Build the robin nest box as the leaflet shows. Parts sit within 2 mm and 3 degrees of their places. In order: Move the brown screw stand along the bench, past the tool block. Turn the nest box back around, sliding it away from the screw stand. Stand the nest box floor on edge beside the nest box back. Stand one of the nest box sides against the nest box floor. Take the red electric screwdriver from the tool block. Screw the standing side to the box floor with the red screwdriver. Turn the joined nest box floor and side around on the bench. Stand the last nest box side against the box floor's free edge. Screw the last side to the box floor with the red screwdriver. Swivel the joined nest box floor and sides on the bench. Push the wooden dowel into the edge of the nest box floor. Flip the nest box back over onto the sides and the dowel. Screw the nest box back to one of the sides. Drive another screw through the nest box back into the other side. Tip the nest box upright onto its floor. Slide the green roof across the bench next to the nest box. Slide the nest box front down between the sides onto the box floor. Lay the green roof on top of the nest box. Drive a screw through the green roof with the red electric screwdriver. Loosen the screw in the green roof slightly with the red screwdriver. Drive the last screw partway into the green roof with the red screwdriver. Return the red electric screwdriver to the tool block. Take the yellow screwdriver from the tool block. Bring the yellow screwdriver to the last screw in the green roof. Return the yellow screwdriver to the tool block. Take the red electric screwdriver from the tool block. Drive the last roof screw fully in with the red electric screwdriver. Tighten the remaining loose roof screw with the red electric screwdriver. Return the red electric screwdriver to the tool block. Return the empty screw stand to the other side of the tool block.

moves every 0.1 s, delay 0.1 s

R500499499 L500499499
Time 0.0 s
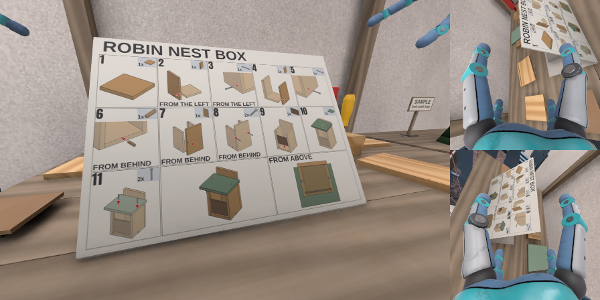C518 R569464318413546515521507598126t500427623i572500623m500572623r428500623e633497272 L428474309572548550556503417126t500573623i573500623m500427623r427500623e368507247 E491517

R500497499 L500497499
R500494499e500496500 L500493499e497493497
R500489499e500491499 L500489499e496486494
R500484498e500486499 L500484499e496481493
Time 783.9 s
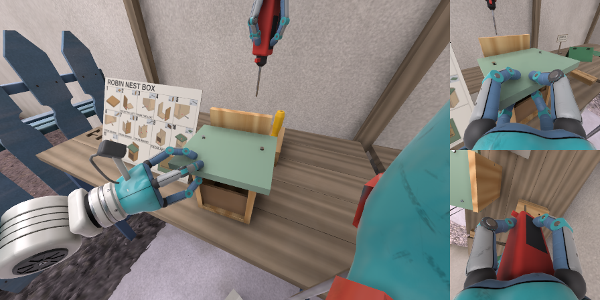C539 R526507366501600500574499567035t500475622i526500622m500524622r477500622e591464337 L487553302583502556541429442017t500517621i519500622m500487623r487500622e406506228 E458538

R478527483500481500500e486513506
R479533483500481500500
R479533483500482501500
R482530483500485501500
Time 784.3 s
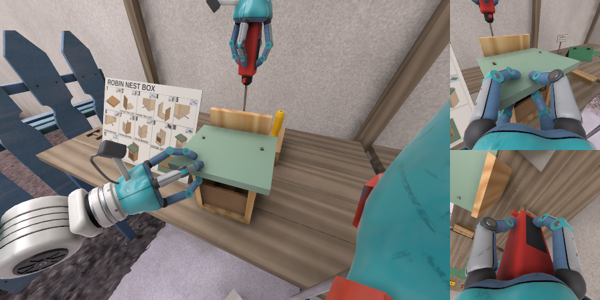C539 R515520359501600500549499587035t500475622i526500622m500524622r477500622e584473341 L487553302583502556541429442017t500517621i519500622m500487623r487500622e407506228 E458538

R485524484500488500500
R489517484500493500500
R491510484500496500500
R495505486
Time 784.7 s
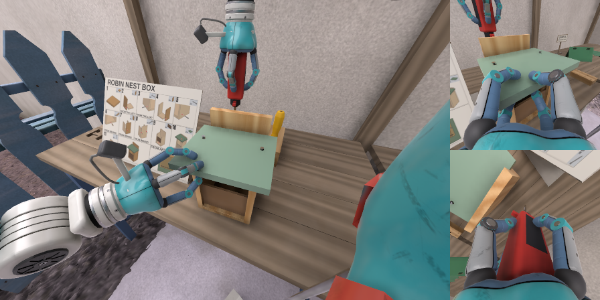C539 R509531352501600500536499593035t500475622i526500622m500524622r477500622e580478342 L487553302583502556541429442017t500517621i519500622m500487623r487500622e407506228 E458538

R497502489
R498500492
R499499494
hold
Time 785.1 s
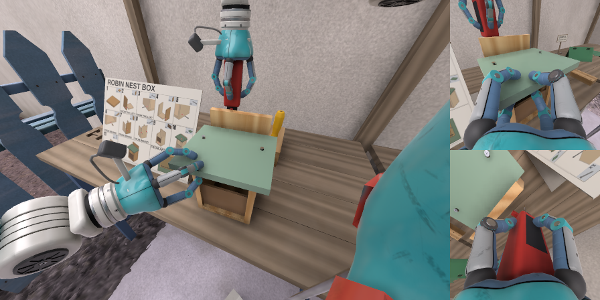C539 R507533348501600500535499594035t500475622i526500622m500524622r477500622e579479342 L487553302583502556541429442017t500517621i519500622m500487623r487500622e407506228 E458538

Rm499452449
Rm499452449
Rm499452449
Rm499452449
R500498497m499452449
R499498495m499452449
R499498495m499452449
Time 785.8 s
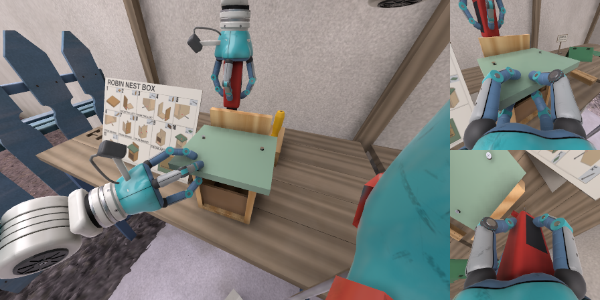C539 R507533348501600500535499594035t500475622i526500622m500524622r477500622e578479342 L487553302583502556541429442017t500517621i519500622m500487623r487500622e407506228 E458538

R499497495m499452449r547501451
R499497495m499452449r547501451
R499498495m499452449r547501451
R499498495m499452449r547501451
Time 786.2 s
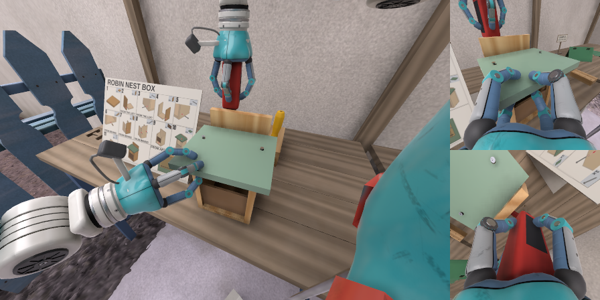C539 R506533346501600500535499594035t500475622i526500622m500524622r477500622e578480342 L487553302583502556541429442017t500517621i519500622m500487623r487500622e407506228 E458538

R499498494m499452449r547501451
R499498493i451501451m499452449r547501451
R499498494t500538471i451501451m499452449r547501451
Ri451501451m499452449r547501451
